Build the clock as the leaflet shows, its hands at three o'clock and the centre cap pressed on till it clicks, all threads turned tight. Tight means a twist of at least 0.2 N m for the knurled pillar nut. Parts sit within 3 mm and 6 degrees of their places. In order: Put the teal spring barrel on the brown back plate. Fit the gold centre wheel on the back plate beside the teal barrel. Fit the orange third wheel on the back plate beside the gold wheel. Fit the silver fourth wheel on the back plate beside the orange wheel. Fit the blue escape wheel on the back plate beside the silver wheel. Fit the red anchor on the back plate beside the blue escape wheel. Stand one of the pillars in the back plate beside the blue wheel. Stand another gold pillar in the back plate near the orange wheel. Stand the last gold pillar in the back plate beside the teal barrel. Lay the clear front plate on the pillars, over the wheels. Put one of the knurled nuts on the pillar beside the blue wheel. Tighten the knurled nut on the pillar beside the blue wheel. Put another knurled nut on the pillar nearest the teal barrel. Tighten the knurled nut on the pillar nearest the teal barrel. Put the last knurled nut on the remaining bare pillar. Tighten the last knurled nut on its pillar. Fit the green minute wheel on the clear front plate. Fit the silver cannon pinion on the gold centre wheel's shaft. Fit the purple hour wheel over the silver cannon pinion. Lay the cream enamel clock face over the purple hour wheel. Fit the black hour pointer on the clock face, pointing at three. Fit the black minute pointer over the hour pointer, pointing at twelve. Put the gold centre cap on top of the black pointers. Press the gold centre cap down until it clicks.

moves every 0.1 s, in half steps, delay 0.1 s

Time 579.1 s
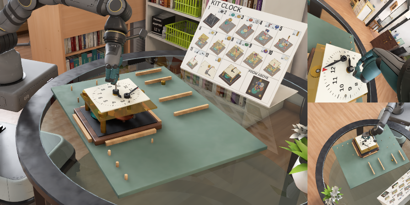C529 R471620503501600500483500402002t514528591i515550592m506537562e401572562

R513498492498474498500
R513500492498474498500t500497499
R513500492497472496500i500501500
R513502492499472496500
R513500492499472496500
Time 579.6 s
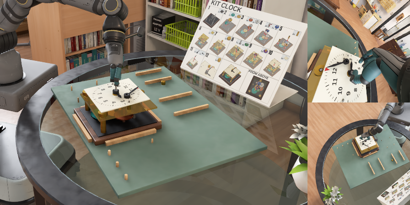C529 R473620502502600499500499400016t514520591i514559592m506537562e399571562

R513502492500472498500
R513500492500472498500
R513502492500472498500
R513500492499474496500
R513500492497474496500
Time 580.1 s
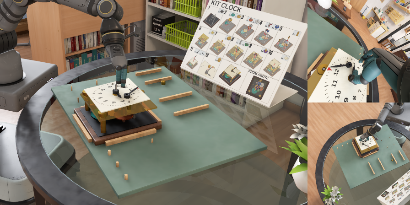C529 R476621500504600499520498402016t514519590i514559592m506537562e396569561

R513500492497474496500
R513502492499474496500
R511512492500478498500
R507518495500484498500
R504516497
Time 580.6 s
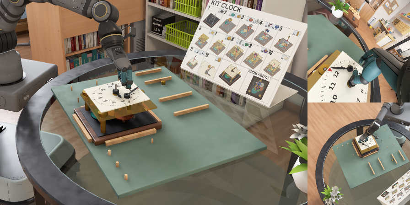C529 R479622499506600499539497408016t514519590i514559592m506537562e394569558

hold
hold
R500500500
hold
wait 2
R500512500
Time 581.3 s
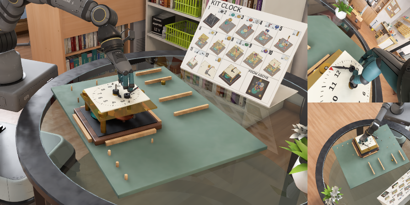C529 R480623499507600499541496409016t514519590i514559592m506537562e394569558

R500522500500498500500
R502530500
R500528500
R500524500
R500520500
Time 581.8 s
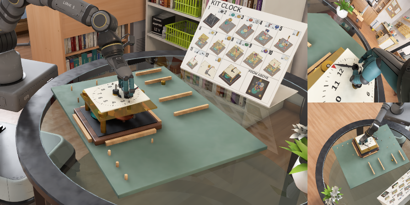C529 R480628499507600499542496409016t514519590i514559592m506537562e395569558

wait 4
R500500498
hold
hold
hold
R498500498
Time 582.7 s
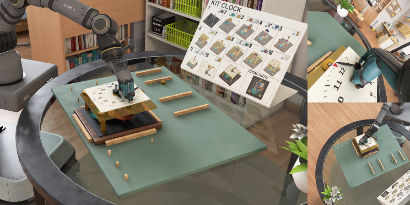C529 R480630498507600499542496409016t514519590i514559592m506537562e395570558

hold
hold
R500500500
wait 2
Rt500505500i500495499
hold
Ri501495500
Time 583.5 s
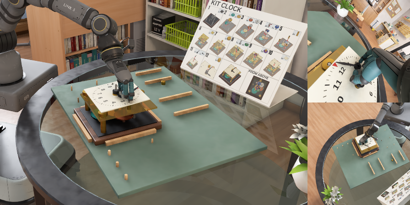C529 R480630498507600499542496409015t514520590i514558592m506537562e395570558

Ri500495500
Rt500502500i500495500
Ri500495500
Rt500499499i500499499
Rt500502499i500497498m500500498
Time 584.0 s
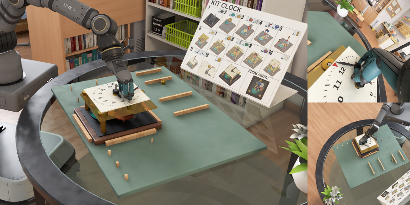C529 R480630498507600499542496409007t514524591i515552592m506537562e395570558

Rm500500497
Rt501504499i501496499
Rm500500497
Rt501504499m500500497
hold
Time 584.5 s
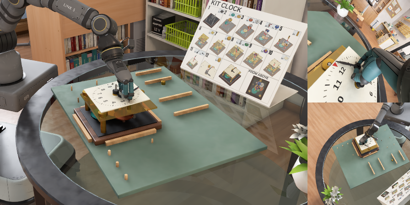C529 R480630498507600499542496409007t515525590i515551592m506537559e395570558

Rm500500497
hold
hold
R500490500
R500476500
R500454500
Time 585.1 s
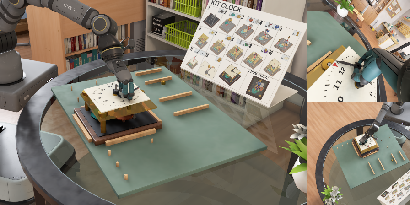C529 R480629498507600499542496409007t515525590i515551592m506537555e395570558

R494440501500500502500
R470442513497500509500
R440454528492498515500
R412472543489496522500
R395484550486496525500
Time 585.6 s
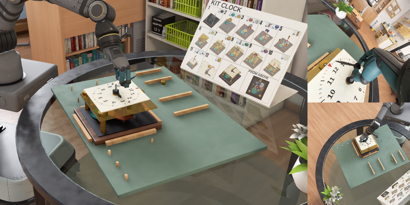C529 R476620500503600497542496410007t515525590i515551592m506537555e391566560

R385492554486496527500
R381496554485496529500
R382498556485496531500
R384502556485496533500
R389508553484498535500
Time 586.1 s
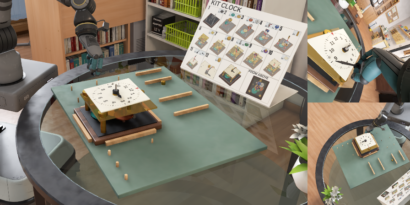C529 R452618511485598486546495412007t515525590i515551592m506537555e376556573

R395518550482498539500
R406526546481500542500
R414532543481500542500
R419534540479500542500
R421536537479500542500
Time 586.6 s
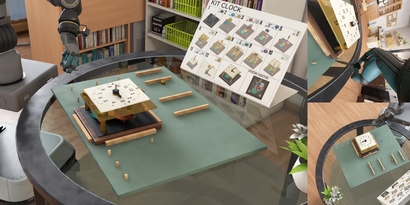C529 R429621521461588473549495413007t515525590i515551592m506537555e364553582

R425540537480500540500
R433546534482502539500
R450560527484502535500
R466574518485500531500
R483576509489500522500
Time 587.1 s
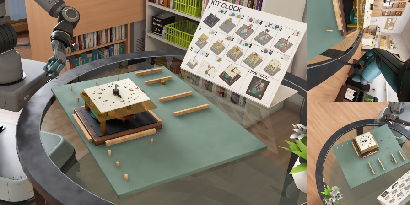C529 R413629528438569462550497413007t515525590i515551592m506537555e364553584

R494566503492500515500
R498542500495500509500
hold
R500506498500500502500
hold
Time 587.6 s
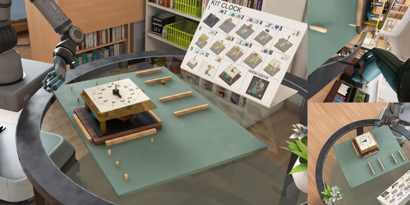C529 R411641529431559458550497414007t515525590i515551592m506537555e375555578

hold
hold
hold
R500512500
R502522502
R509524505
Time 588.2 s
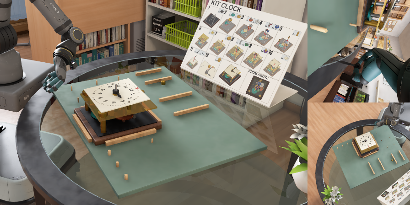C529 R411642529431559458550497414007t515525590i515551592m506537555e377555577

R515514508
R520504511500500498500e514506488
R522494511
R524492512
R526492512
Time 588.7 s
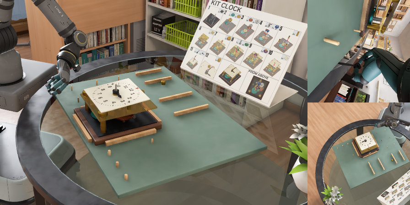C529 R414644531431559458550497414007t515525590i515551592m506537555e380556576

R529496513
R531500515
R533504515
R533508517
R531512515500500498500
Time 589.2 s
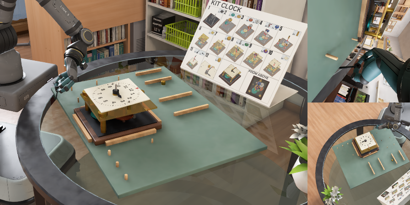C529 R420643533431559458550497414007t515525591i515551592m506537555e383558575

R529514513502500498500
R520510509
hold
hold
hold
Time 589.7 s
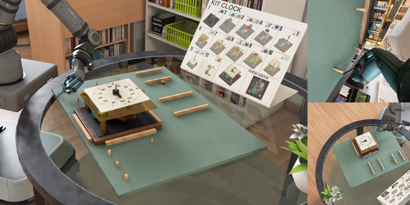C529 R425646536431560458550497413006t515525591i515551592m506537555e388560574

hold
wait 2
R511506504503500493500
R520512509504500489500
R524514510509500482500
R520512509511500480500
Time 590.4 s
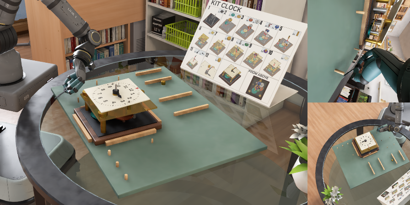C529 R427647537433562459550497413006t515525591i515551592m506537555e388560574

R515510508514500475500
R511508506514500473500
R511506506515500469500
R511506504515500469500
R509504505517500469500
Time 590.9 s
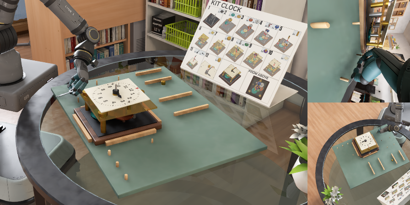C529 R430649539445576465549496413006t515525590i515551592m506537555e385558574

R509504503517500469500
R507504503517500469500
R507506503517500467500
R507506503517500467500
R507506503517500467500
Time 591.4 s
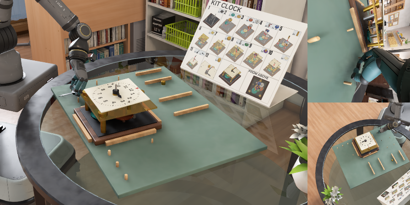C529 R433651540464590475548495413006t515525590i515551592m506537555e377555577

R506504501517500469500
R506504501517500469500
R504504501517500469500
R505504503517500469500
R504504501514500473500
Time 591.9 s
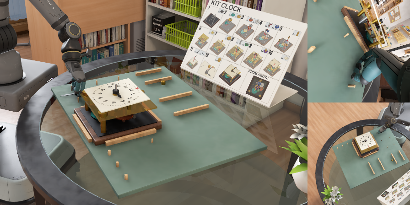C529 R435653541486598487547495412006t515525590i515551592m506537555e370554580

R504504501513500478500
R502506502508500485500
R502504500504500489500
hold
R500500498502500498500
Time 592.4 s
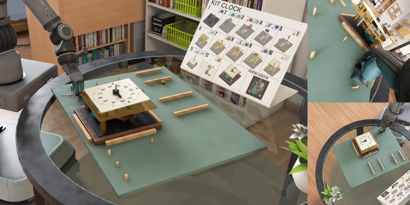C529 R436654542502600495546495412006t515525590i515551592m506537555e367553582

R500500500
hold
hold
hold
hold
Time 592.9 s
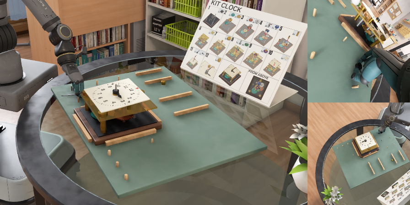C529 R436654542503600495546495411006t515525590i515551592m506537555e367553582

Rt500501500i500498499
Rt501500500i500499500
Rt500499500i500501500
Rt500498500i500502500
Rt500497500i500503500
Rt500496500i500503500
Rt499493500i499508499m500500503
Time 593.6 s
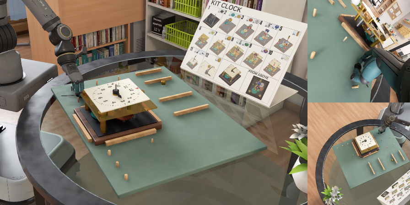C529 R436654542503600495546495411010t515523590i515554592m506537555e367553582

Rt499493500i499506499m500500505
Rt498494500m500500505
Rt498496500m500500504
R500490498m500500503
R500472498500498500500t499498501
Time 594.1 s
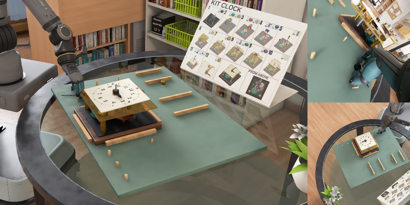C529 R436653542503600495546495411020t514516590i514560591m506537561e367553582

R500462498500490500500
R502466498500476502500t499499501
R502478500500464502500t500502500
R502486500502456502500t501504500
R502490500502454502500
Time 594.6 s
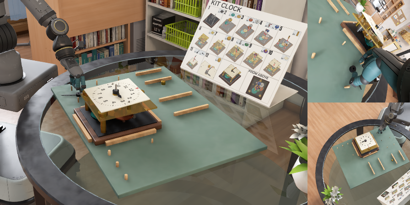C529 R436648542502600496558495419020t513515591i514560591m506537562e362553585

R502490498502452502500t501503500
R502490498500452502500
R502490498500450502500
R502490498500450502500
R502490498503450504500
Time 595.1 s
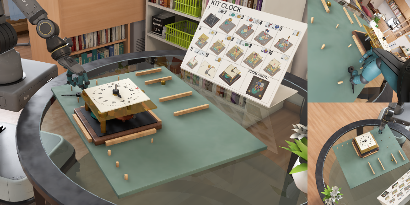C529 R436646542502600498584498446017t514519591i514560591m506537562e356553583

R502492498503450504500
R502492498503450504500
R502494500500450502500
R500496500500450502500
R500500500500450502500
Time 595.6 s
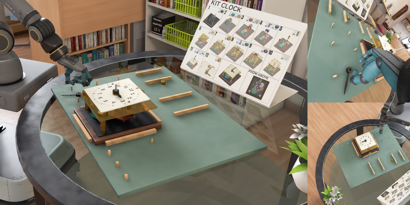C529 R437644542501600499597499476017t514519591i514560591m506537562e351554573

R500502500500450502500
R500502500500450500500
R500502500500452500500
R500502500502452500500
R502502500500452500500
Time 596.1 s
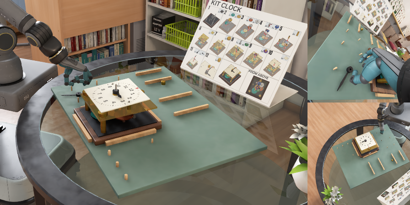C529 R436644542500600500599500512017t514519591i514560591m506537562e346559559

R502500500500452500500
R502500500500452500500
R500500500500452502500
R500502500500450502500
R500502500500450500500
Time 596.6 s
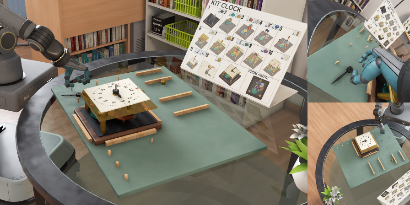C529 R437644542500600500589500546017t514519591i514560591m506537562e345566546

R502500500500450500500
R502500500500452500500
R502500500500452500500
R500502502500452500500
R500502502500452500500
